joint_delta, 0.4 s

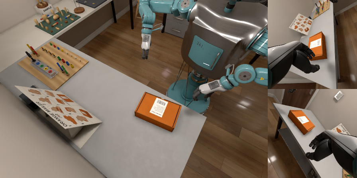R joints 63 75 -46 135 75 -67 23, 427 -242 193, 0 0 -100, 82 57 0, 24, tips 15 27 124, 21 66 125, 4 66 125. L joints 133 64 -123 138 69 -49 47, 428 184 192, 0 0 -100, -82 58 0, 35, tips 15 -22 124, 21 -72 125, 4 -72 125. Torso joints 238. Base. Camera 918 262 853, -32 -45 -83, -77 64 -5

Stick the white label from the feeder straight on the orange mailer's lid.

done
